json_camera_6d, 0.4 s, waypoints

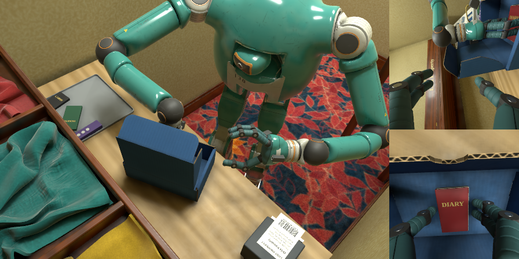R -72 111 1051, -3 69 73, 93 27 -22, 66, tips 0 -42 145, 12 41 146, -12 41 147. L 97 50 856, -99 -5 -14, -12 84 54, 78, tips 0 48 145, 12 -47 147, -12 -48 147. Base. Camera 1669, 2 -63 -77
{"right": {"position": [-0.072, 0.111, 1.051], "rotation": [0.354, -0.672, 0.650, 0.935, 0.275, -0.224], "gripper": 0.066, "thumb": [0.000, -0.042, 0.145], "index": [0.012, 0.041, 0.146], "middle": [-0.012, 0.041, 0.147]}, "left": {"position": [0.097, 0.050, 0.856], "rotation": [-0.090, -0.548, 0.832, -0.120, 0.835, 0.537], "gripper": 0.078, "thumb": [0.000, 0.048, 0.145], "index": [0.012, -0.047, 0.147], "middle": [-0.012, -0.048, 0.147]}, "base": [0.000, 0.000, 0.000]}

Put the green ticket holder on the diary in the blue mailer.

{"right": {"position": [-0.072, 0.102, 1.040], "rotation": [0.354, -0.673, 0.650, 0.935, 0.275, -0.224], "gripper": 0.083, "thumb": [0.000, -0.052, 0.145], "index": [0.012, 0.050, 0.146], "middle": [-0.012, 0.051, 0.147]}, "left": {"position": [0.097, 0.050, 0.856], "rotation": [-0.090, -0.547, 0.832, -0.120, 0.835, 0.537], "gripper": 0.079, "thumb": [0.000, 0.049, 0.145], "index": [0.012, -0.047, 0.147], "middle": [-0.012, -0.047, 0.146]}, "base": [0.000, 0.000, 0.000]}
